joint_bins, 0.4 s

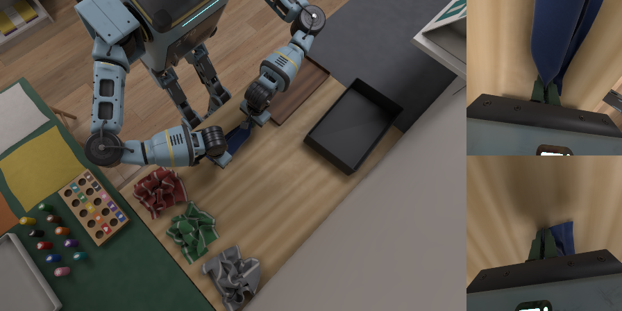R joints 97 50 -92 110 -107 80 -30, 451 -240 15, 1 -1 -100, -100 -4 -1, 4. L joints 99 9 -95 92 75 -83 -4, 433 -30 15, -1 -2 -100, -100 -3 1, 5. Torso joints 425. Base. Camera 721 -421 1004, -23 23 -94, 70 71 0

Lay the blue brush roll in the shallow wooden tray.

129 129 129 129 129 130 128 0 129 128 129 129 129 126 128 0 128 128 128 128
